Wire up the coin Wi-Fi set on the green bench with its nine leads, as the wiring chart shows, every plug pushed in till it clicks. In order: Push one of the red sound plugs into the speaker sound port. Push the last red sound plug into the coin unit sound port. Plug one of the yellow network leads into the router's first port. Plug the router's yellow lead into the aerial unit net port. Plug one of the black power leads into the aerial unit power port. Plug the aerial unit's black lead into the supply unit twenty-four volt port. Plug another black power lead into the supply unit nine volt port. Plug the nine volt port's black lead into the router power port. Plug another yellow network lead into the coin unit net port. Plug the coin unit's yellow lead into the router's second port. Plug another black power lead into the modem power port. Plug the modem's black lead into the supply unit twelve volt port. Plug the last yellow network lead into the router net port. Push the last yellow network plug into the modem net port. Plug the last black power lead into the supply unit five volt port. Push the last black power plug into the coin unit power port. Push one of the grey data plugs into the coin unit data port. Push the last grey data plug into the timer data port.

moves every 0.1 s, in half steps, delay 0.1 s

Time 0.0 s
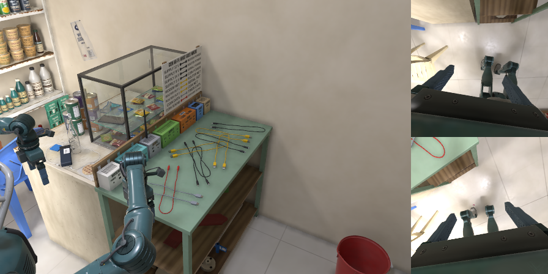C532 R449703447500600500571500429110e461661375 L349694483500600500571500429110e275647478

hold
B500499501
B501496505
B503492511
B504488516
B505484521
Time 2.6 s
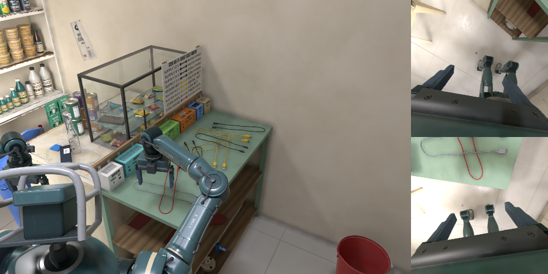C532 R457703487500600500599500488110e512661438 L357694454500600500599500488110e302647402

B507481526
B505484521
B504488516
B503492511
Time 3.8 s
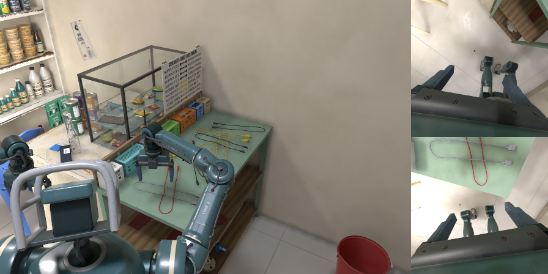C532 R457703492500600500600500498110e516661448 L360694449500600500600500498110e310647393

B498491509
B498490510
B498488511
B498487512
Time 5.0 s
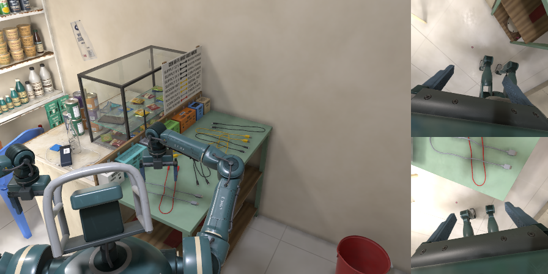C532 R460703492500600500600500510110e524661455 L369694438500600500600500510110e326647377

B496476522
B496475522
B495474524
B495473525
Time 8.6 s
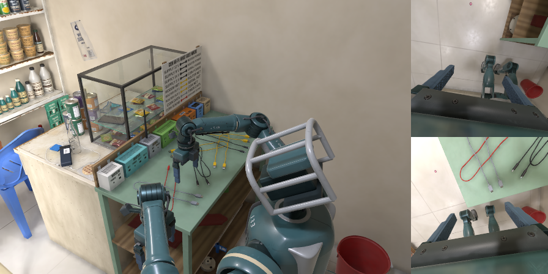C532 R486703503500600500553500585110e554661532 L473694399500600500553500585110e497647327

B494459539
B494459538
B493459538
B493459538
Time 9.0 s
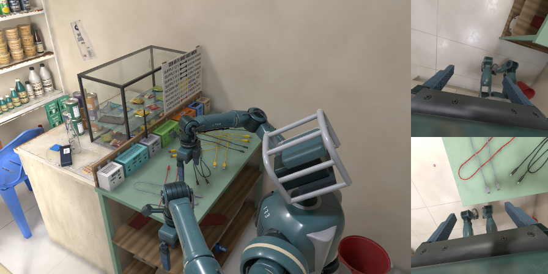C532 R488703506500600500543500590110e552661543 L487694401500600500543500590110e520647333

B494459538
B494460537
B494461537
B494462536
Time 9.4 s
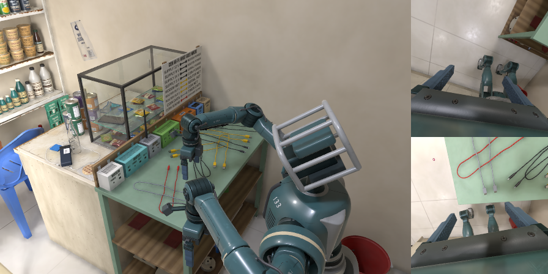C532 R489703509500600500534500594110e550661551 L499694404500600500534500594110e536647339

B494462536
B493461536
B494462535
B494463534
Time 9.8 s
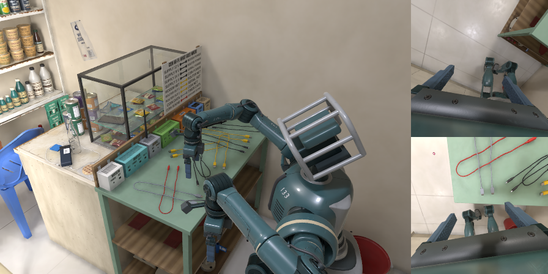C532 R491703513500600500522500598110e546661562 L514694409500600500522500597110e560647350

B494464534
B494464533
B494465533
B494466532
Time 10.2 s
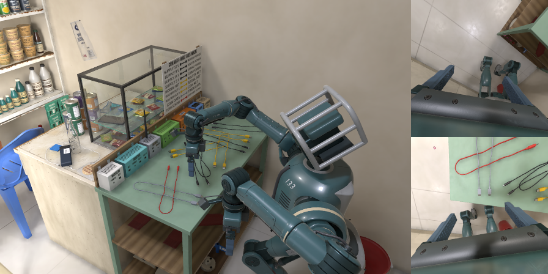C532 R492703515500600500513500599110e543661569 L524694414500600500513500599110e573647358

B495467531
B495467530
B495468529
B495469529
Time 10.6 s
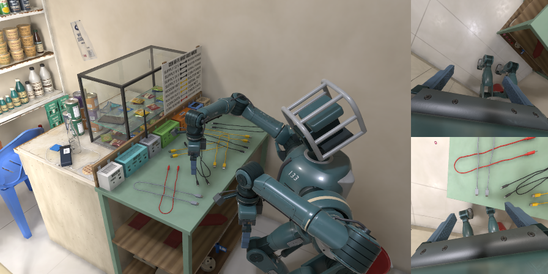C532 R492703519500600500503500600110e537661578 L534694422500600500503500600110e591647372

B495471528
B495472527
B495472526
B495473524
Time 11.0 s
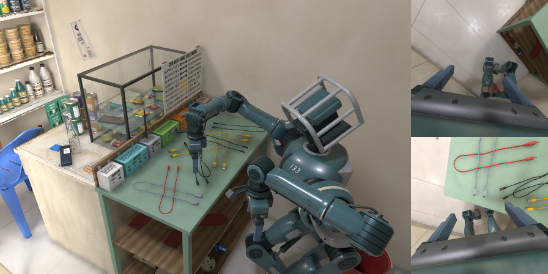C532 R493703521500600500494500600110e532661584 L543694428500600500495500600110e603647383

B496475523
B496476523
B496476523
B496477521
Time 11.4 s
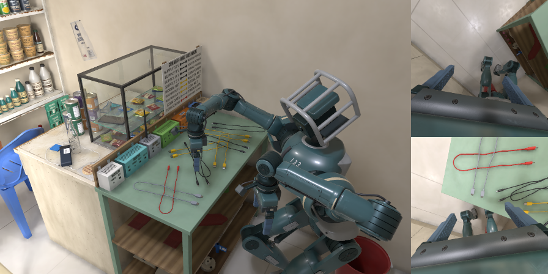C532 R493703523500600500487500599110e528661589 L549694434500600500488500599110e612647394

B496479520
B496481518
B497482517
B497482517
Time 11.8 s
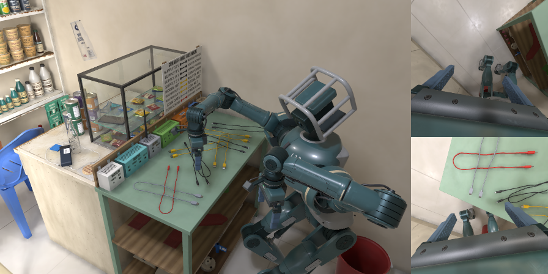C532 R493703525500600500482500598110e525661592 L554694439500600500482500598110e618647400

B497483516
B497484514
B497486513
B498488512
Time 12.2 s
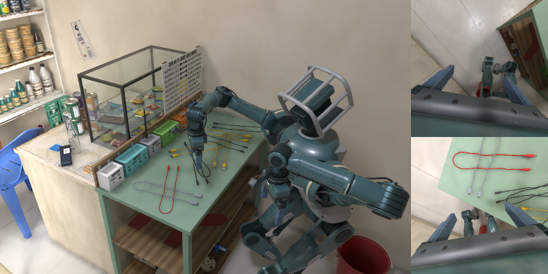C532 R493703527500600500477500597110e521661595 L558694444500600500477500597110e625647410

B498489511
B498490509
B498490508
B499492507
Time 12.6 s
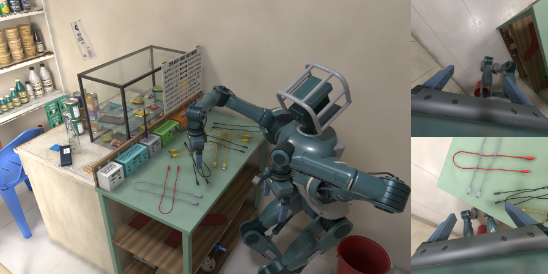C532 R493703528500600500474500597110e519661597 L561694447500600500474500597110e628647414

B499494506
B499495505
B499496504
hold
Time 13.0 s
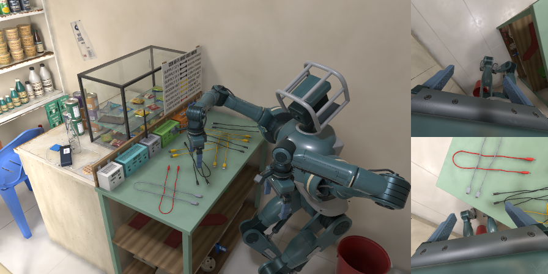C532 R493703528500600500473500596110e518661598 L562694448500600500473500596110e629647417

hold
hold
R500498500 L500498500
R500490500e500490500 L500490500e500490500
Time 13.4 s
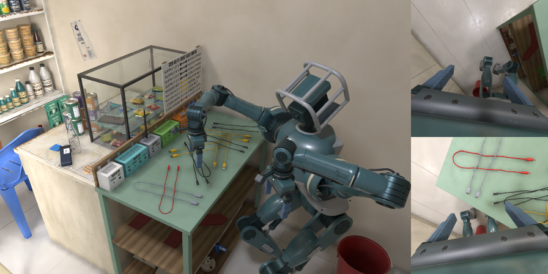C532 R493703528500600500472500596110e518661598 L562694449500600500472500596110e630647417

R500476500e500474500 L500476500e500476500
R500462500e500462500 L500462500e500462500
R500452500e500456500 L500452500e500456502
R500448500e502454498 L500448500e500454502
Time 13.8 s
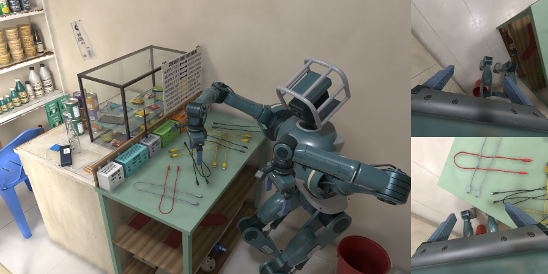C532 R492697528500600500472500596110e518654598 L562688449500600500472500596110e630640417

R500454500e500458500 L500454500e500458502
R500460500e500460500 L500460500e500460500
R500462500e500460500 L500460500e500460500
R500460500e500460500 L500460500e500460500
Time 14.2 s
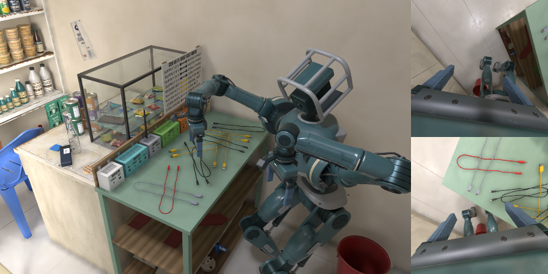C532 R492687528500600500472500596110e518645597 L562678449500600500472500596110e630631418

R500460500e500460500 L500460500e500460500
R500458500e500460500 L500460500e500460500
R500460500e500460500 L500460500e500460500
R500460500e500460500 L500462500e500460500
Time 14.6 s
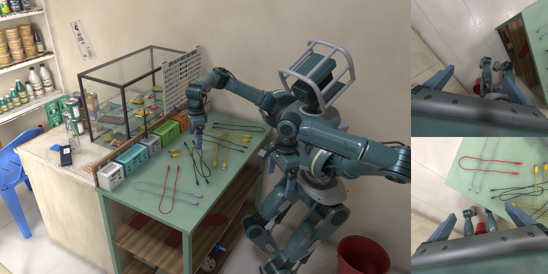C532 R492679528500600500472500596110e518638597 L562670449500600500472500596110e630625418

R500462500e500460500 L500462500e500460500
R500468500e498462502 L500468500e500462498
R500480500e498470502 L500478500e500470496
hold
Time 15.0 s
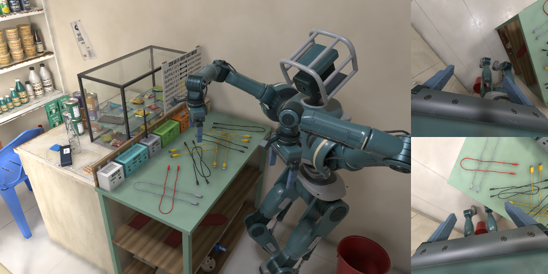C532 R493670528500600500472500596110e518628598 L562661449500600500472500596110e630615417

hold
hold
L500498500
hold
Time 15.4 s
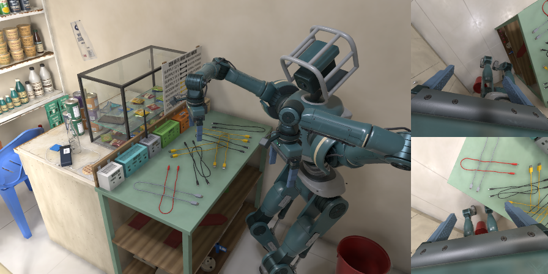C532 R492670528500600500472500596110e518628598 L562661449500600500472500596110e630614417

hold
R502500496498502500500
R503502492496504498500
R505506484492504497500
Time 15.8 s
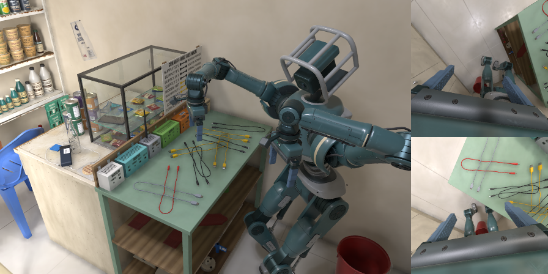C532 R493670527501600498473502596110e517628598 L562661449500600500472500596110e630614417

R506508475488508495500
R509510469483512493500
R513508461479514492500
R516508454475516488500
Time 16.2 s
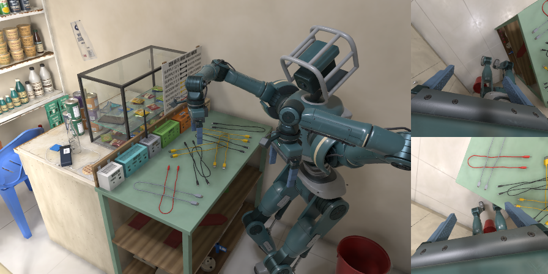C532 R494672522504599489480512597110e517630598 L562661449500600500472500596110e630614417

R518508448471520484500e495516506
R521504442468524481500
R523498436466528477500
R522492434464532473500
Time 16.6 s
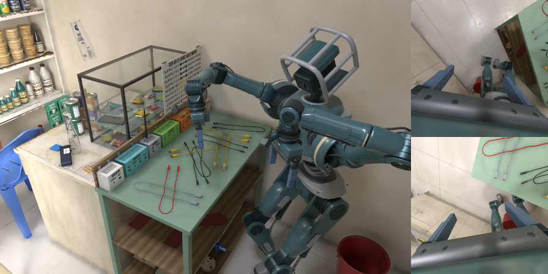C532 R498673510512593466498534594110e515634599 L562661449500600500472500596110e630614417

R522486432461534469500
R520478432461536463500e493530509
R518468432458538455500e495528510
R514458435458542449500e495532512
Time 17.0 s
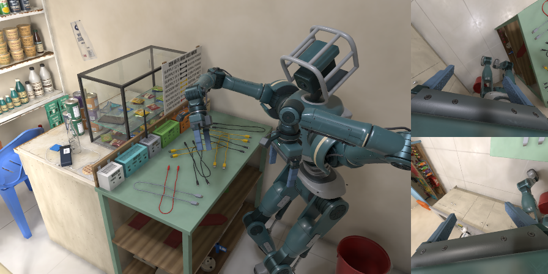C532 R502670495520575438533555577110e513641600 L562661449500600500472500596110e630614417

R507450439457544441500
R497440446456544436500
R486436457456544432500
R473432468455544426500
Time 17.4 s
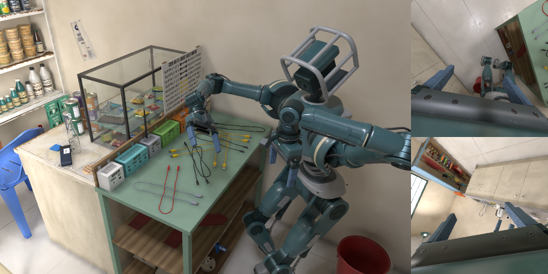C532 R502657482520536409582545536110e512650603 L562661449500600500472500596110e630614417

R460430481455542420500
R443432495453542416500
R431438510453540416500
R416446525451540418500
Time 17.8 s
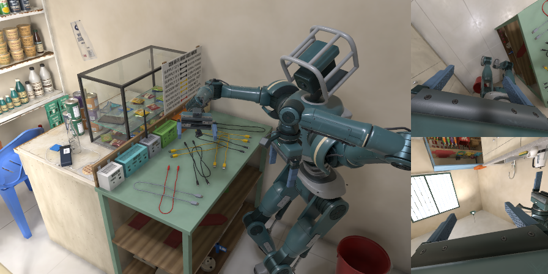C532 R491642480499496400600493499110e512659606 L562661449500600500472500596110e630614417

R405454540449540418500
R399466557447540422500e505538514
R396478571445540424500e508534517
R397490585442540427500e507532515
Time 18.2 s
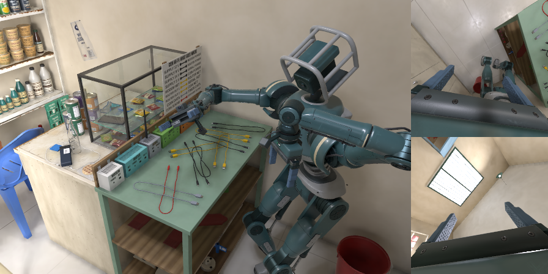C532 R472635490464472411580441486110e513665609 L562661449500600500472500596110e630615417

R400510597442540429500e510532519
R405526607440540433500e510530517
R414538616438542435500e509526515
R426552623437544439500e512530517
